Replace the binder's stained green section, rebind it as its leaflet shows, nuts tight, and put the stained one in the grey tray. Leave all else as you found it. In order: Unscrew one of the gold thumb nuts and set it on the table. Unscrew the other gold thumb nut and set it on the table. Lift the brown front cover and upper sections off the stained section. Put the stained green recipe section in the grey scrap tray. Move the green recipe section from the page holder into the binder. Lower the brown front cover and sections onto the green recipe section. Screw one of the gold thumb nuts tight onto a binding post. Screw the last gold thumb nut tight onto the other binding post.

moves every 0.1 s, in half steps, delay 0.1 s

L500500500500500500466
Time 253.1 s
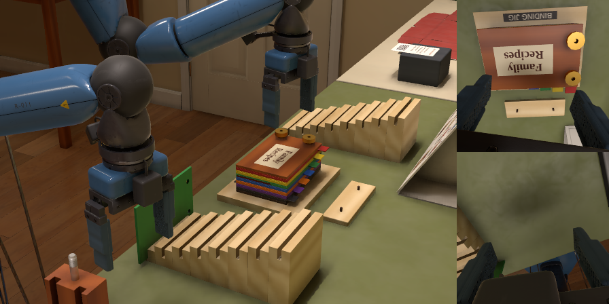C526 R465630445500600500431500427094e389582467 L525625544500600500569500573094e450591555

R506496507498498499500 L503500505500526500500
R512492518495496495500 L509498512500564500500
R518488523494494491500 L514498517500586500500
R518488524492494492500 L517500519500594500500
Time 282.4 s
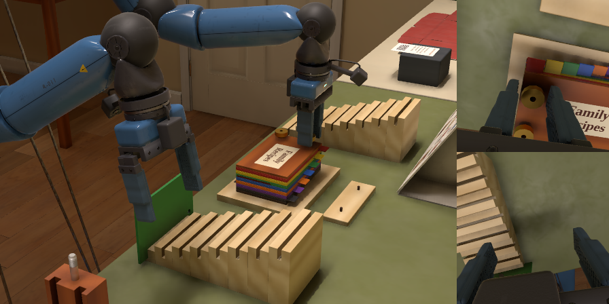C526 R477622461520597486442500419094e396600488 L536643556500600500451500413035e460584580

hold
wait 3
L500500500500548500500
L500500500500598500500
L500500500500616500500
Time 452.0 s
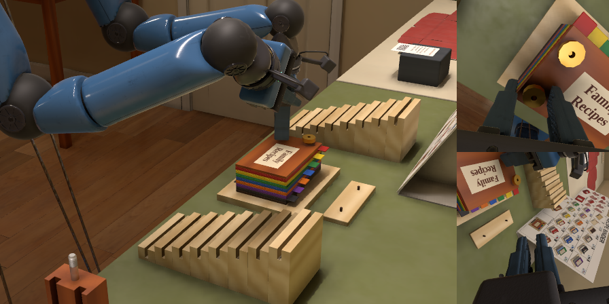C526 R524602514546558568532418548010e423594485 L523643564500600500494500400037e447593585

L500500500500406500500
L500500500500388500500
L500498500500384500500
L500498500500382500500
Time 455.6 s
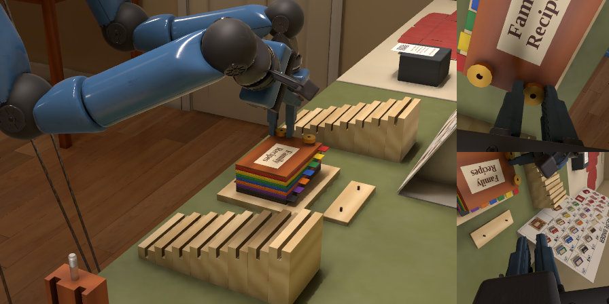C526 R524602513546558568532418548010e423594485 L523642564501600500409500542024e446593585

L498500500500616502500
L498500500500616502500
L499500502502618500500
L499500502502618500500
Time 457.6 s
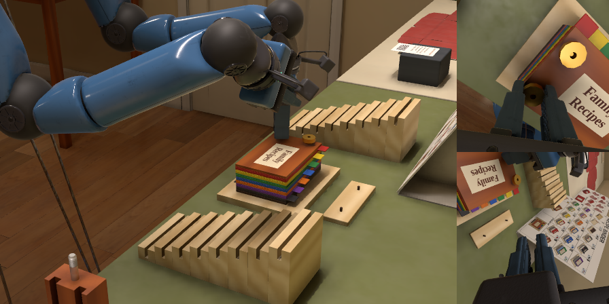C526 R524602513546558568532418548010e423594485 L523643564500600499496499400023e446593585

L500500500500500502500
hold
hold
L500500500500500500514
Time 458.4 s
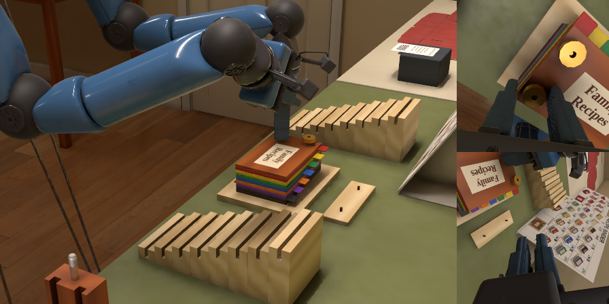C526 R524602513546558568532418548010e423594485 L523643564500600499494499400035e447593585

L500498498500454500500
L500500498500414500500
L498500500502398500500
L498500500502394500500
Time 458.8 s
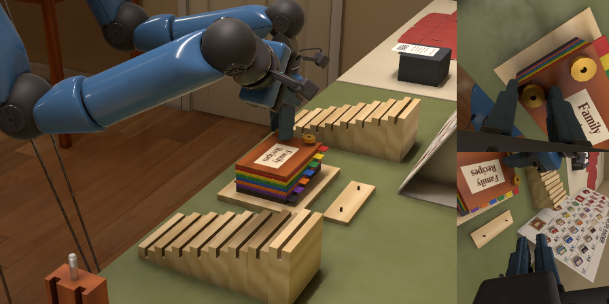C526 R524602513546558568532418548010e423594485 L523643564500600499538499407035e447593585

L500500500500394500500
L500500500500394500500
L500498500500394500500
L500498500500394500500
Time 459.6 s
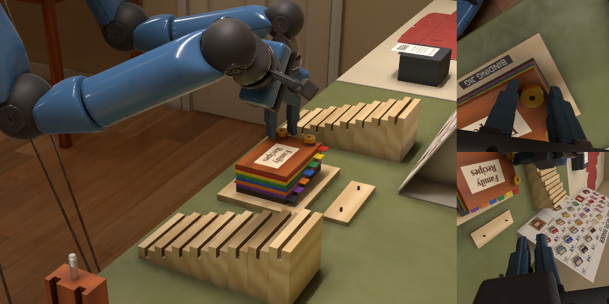C526 R524602513546558568532418548010e423594485 L523643564500600500590500544035e447593585

L498500500500394500500
L500500500500394500500
L500500500500394500500
L500498500500392500500
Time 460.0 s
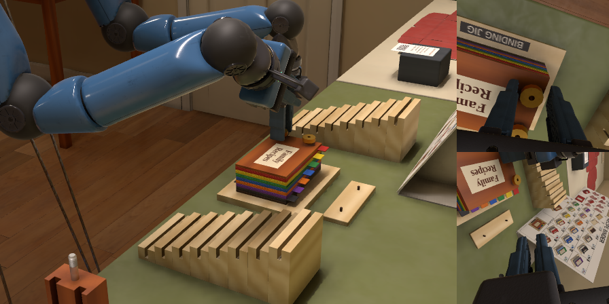C526 R524602513546558568532418548010e423594485 L523643564500600500530500596035e447593585

L500498500500392500500
L500500500500402500482
L498500500500440500500
L498500500500478500500
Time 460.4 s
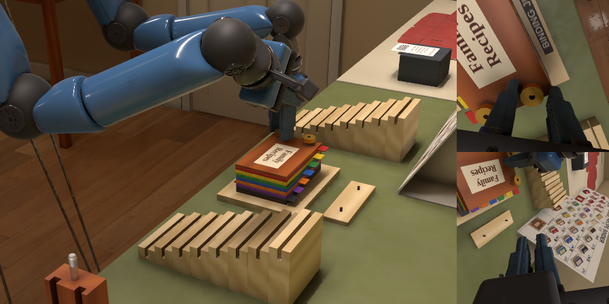C526 R524602513546558568532418548010e423594485 L523643564500600500457499590035e447593585

hold
L500500500
hold
L500500500500508500500
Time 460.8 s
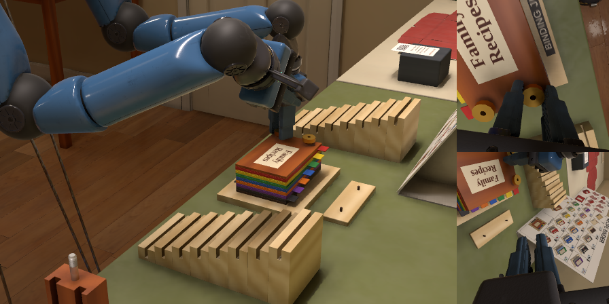C526 R524602513546558568532418548010e423594485 L523643564500600500453499588025e447593585

L500500500500546500500
L500500500500586500490
L500500500500604500500
L500500500500606500500
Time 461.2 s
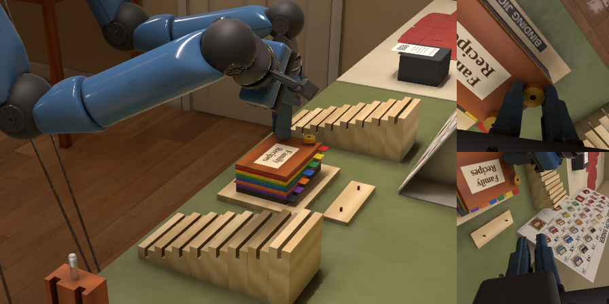C526 R524602513546558568532418548010e423594485 L523643564500600501495499600024e447593585

L498500500500606500500
L498500500500608500500
L498500500500608500500
L498500500500606502500
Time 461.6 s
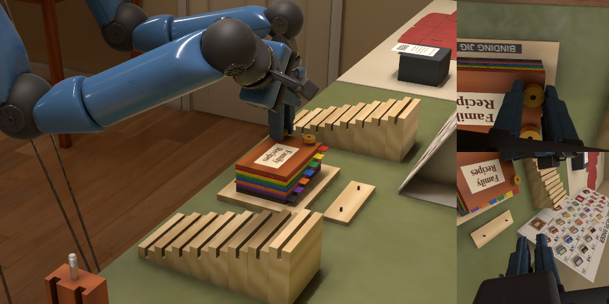C526 R524602513546558568532418548010e423594485 L523643564501600500570499571024e446593585

L498500500500606502500
L498500500500608502500
L498498500500608502500
L498498500500606502500
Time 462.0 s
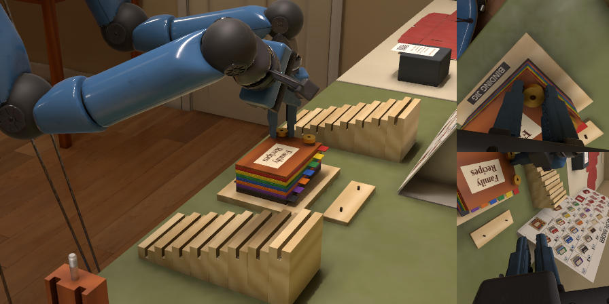C526 R524602513546558568532418548010e423594485 L523643564501600500600499498024e446593585

L498500500500606500500
L498500500500608500500
L498500500500608502500
L499500502502608501500
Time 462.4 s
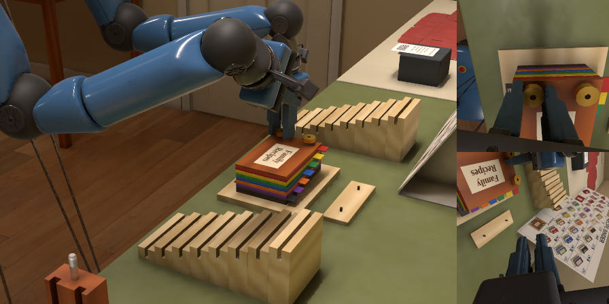C526 R524602513546558568532418548010e423594485 L523643564501600499567499425024e446593585

L499500502502608500500
L498500500500600500500
L498500500500562500500
L500498500500524500490
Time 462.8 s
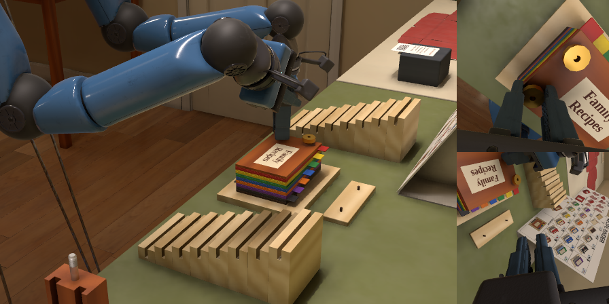C526 R524602513546558568532418548010e423594485 L523643564500600500499500400024e446593585

L500498500500506500490
L500498500500502500490
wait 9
L500496500
hold
hold
R498500500500500500530 L500496500500504500526
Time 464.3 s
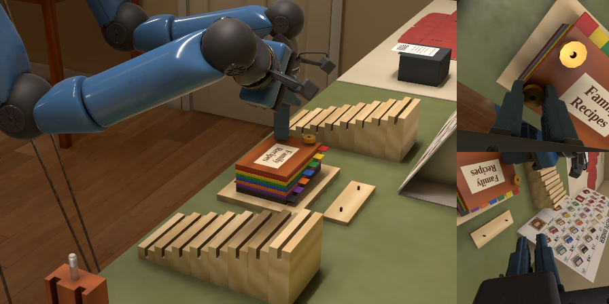C526 R524602513546558568532418548010e423594485 L523643564500600500495500400024e446593585

hold
R500498500
R500498500
hold
hold
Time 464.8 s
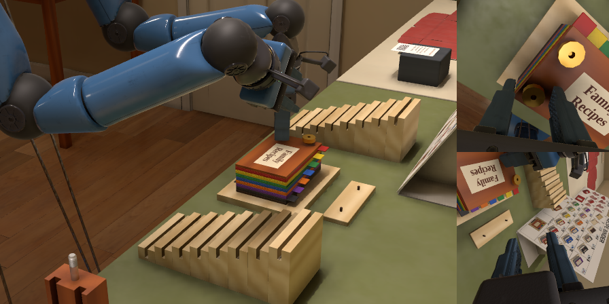C526 R525602513546558568532418548039e423593485 L523643564500600499494499400048e447593585

hold
hold
L500484500
L500452500
L508430500497494497500
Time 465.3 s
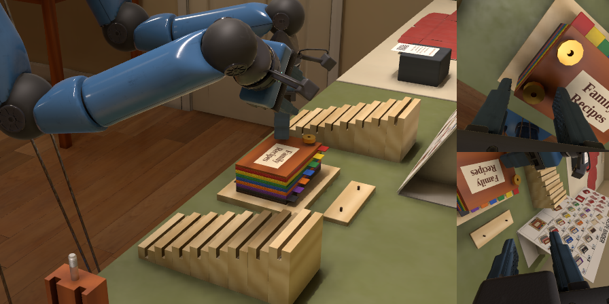C526 R525602514546558568532418548040e423594485 L523640564500600500494500400050e447593585

L520426499494484491500
L531428499491476488500
L537432499490472486500
L531450499491478490500
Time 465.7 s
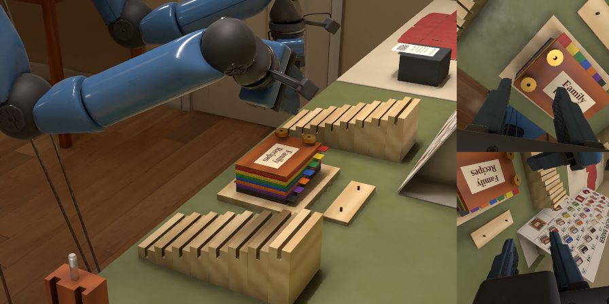C526 R524602513546558568532418548040e423594485 L528624564508600495507494400050e450591585

L514476499495490495500
L502494500
hold
hold
hold
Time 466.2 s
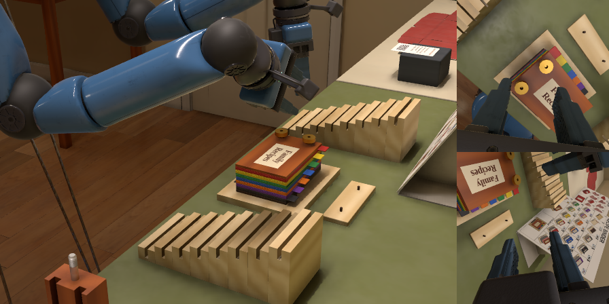C526 R524602513546558568532418548040e423594485 L531619564512599492514491401050e452590585

hold
L500502500
hold
hold
hold
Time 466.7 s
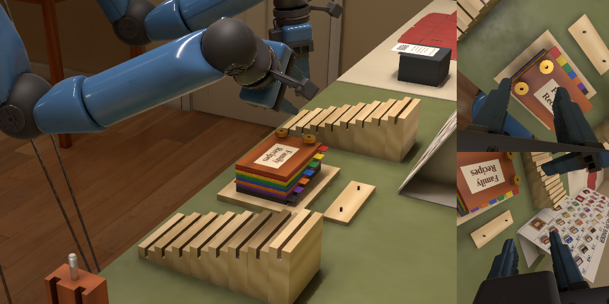C526 R525602513546558568532418548040e423594485 L531619564512599492514491401050e452590585

hold
hold
hold
hold
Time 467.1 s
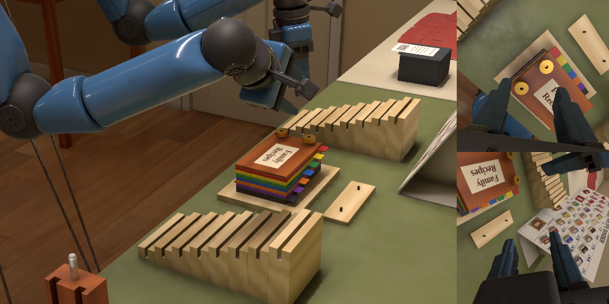C526 R524602513546558568532418548040e423594485 L531619564512599492514491401050e452590585

hold
hold
hold
hold
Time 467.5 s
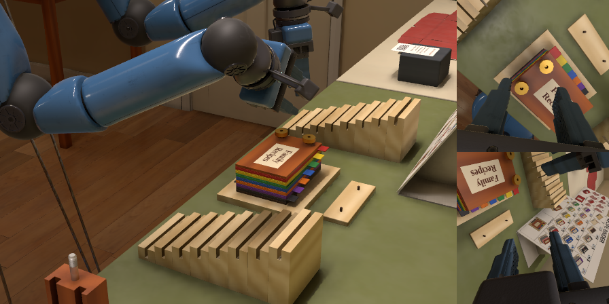C526 R524602513546558568532418548040e423594485 L531619564512599492514491401050e452590585

done
